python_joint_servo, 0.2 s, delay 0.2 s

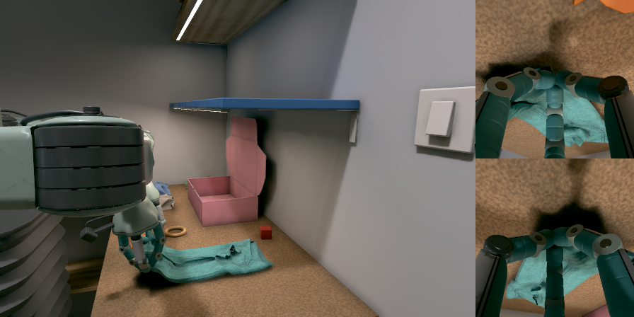R joints 94 22 -99 122 -128 94 162, 411 -30 57, 13 9 -99, -1 100 9, 0, tips 0 -7 144, 7 1 143, -8 4 143. L joints 81 34 -84 127 -139 111 146, 409 101 56, 13 -8 -99, 1 100 -8, 2, tips 0 9 144, 7 -4 143, -8 -4 143. Torso joints 268. Base. Camera 465 -637 385, 23 96 -17, 97 -23 1
right.servo_j([1.634, 0.388, -1.721, 2.124, -2.234, 1.641, 2.835])
right.gripper.move(0.000)
right.move_thumb(0.000, -0.007, 0.144)
right.move_index(0.007, 0.001, 0.143)
right.move_middle(-0.008, 0.004, 0.143)
left.servo_j([1.419, 0.600, -1.462, 2.223, -2.423, 1.932, 2.545])
left.gripper.move(0.002)
left.move_thumb(0.000, 0.009, 0.144)
left.move_index(0.007, -0.004, 0.143)
left.move_middle(-0.008, -0.004, 0.143)
torso.move(0.268)
base.move(0.000, 0.000, 0.000)

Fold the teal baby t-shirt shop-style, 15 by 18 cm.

right.servo_j([1.671, 0.429, -1.691, 2.161, -2.302, 1.620, 2.854])
right.gripper.move(0.013)
right.move_thumb(0.000, 0.010, 0.133)
right.move_index(-0.015, -0.009, 0.127)
right.move_middle(0.015, -0.009, 0.126)
left.servo_j([1.445, 0.648, -1.412, 2.255, -2.458, 1.893, 2.542])
left.gripper.move(0.012)
left.move_thumb(0.000, -0.007, 0.134)
left.move_index(-0.015, 0.008, 0.126)
left.move_middle(0.014, 0.009, 0.126)
